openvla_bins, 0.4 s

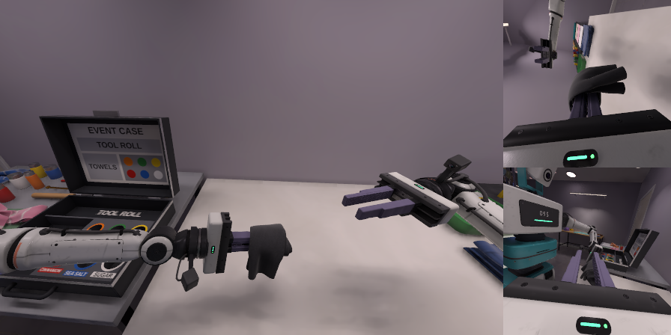R 214 80 344, -97 12 -20, -23 -49 84, 28. L 53 187 431, 95 10 31, -17 97 19, 4. Base. Head 12 30. Camera 1393, 0 -87 -50

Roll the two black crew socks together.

128 128 128 128 128 128 56 128 133 130 76 123 111 1 128 128 128 128 128
